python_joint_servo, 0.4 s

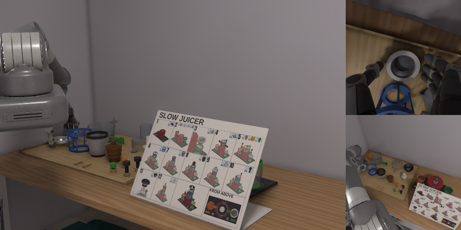R joints -88 81 -23 47 16 60 4, 191 743 41, -3 10 -99, 70 71 5, 104, tips 0 -65 176, 30 62 178, 0 63 178, -30 62 178. Torso joints 978. Base. Camera 63 -1300 595, 30 93 -22, 95 -31 -2
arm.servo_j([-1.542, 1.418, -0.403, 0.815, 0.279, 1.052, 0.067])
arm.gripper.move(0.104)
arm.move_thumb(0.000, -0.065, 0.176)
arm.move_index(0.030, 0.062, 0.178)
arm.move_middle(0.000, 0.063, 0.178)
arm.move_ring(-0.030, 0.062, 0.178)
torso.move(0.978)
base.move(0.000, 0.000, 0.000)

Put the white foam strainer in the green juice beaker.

arm.servo_j([-1.541, 1.419, -0.403, 0.812, 0.279, 1.053, 0.067])
arm.gripper.move(0.078)
arm.move_thumb(0.000, -0.059, 0.176)
arm.move_index(0.030, 0.040, 0.178)
arm.move_middle(0.000, 0.049, 0.178)
arm.move_ring(-0.030, 0.041, 0.178)
